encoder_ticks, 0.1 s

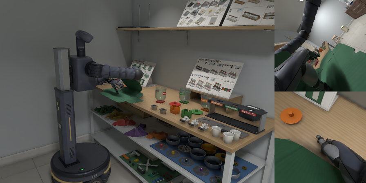R joints 81 22 -87 81 79 -70 64, 568 -1 815, -42 26 -87, 90 6 -42, 0, tips 65 95 80, 23 80 105, 5 84 111, -13 78 105, -32 68 91. L joints 22 30 -39 118 88 -53 -64, 395 -36 827, 22 -61 -76, 24 79 -56, 96, tips 12 8 123, 21 -104 125, 4 -106 126, -12 -107 122, -28 -105 102. Torso joints 580. Base. Camera -692 -1657 1354, 61 75 -26, 78 -62 2
2974,2295,1057,2967,2949,1250,2778,0,65,95,80,23,80,105,5,84,111,-13,78,105,-32,68,91,2302,2392,1608,3389,3050,1448,1314,96,12,8,123,21,-104,125,4,-106,126,-12,-107,122,-28,-105,102,580,0,0,2048

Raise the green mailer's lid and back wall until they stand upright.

2973,2292,1058,2959,2951,1250,2772,0,65,95,80,23,80,105,5,85,111,-13,78,105,-32,68,91,2292,2383,1611,3363,3079,1449,1279,96,21,16,120,21,-106,125,4,-106,126,-12,-107,122,-29,-105,102,580,0,0,2048
